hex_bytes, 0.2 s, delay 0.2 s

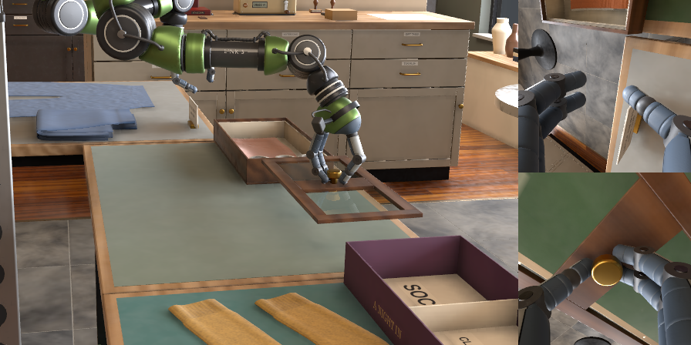R 158 448 1609, 0 100 0, -88 0 48, 17, tips 0 -18 144, 12 16 146, -12 16 146. L -149 392 2319, 55 83 12, -81 56 -17, 35, tips 0 27 146, 12 -26 146, -12 -26 146. Base. Camera 545, 1 27 96, 100 -2 0

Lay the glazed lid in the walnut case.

7FA7FF7FB8097F57FFFB8800800800800800800800800800800800800800800800B89800800800800800800800800800800800800
